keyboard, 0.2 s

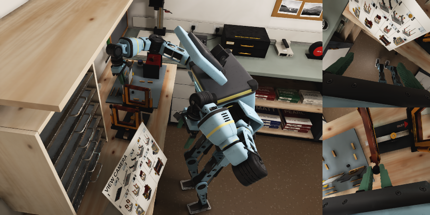R -207 898 1204, 17 98 -4, -25 0 -97, 18. L 125 822 708, -25 97 -6, -21 0 98, 110. Base. Camera 1175, 2 68 73, 100 -3 0

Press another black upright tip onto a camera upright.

R> x18
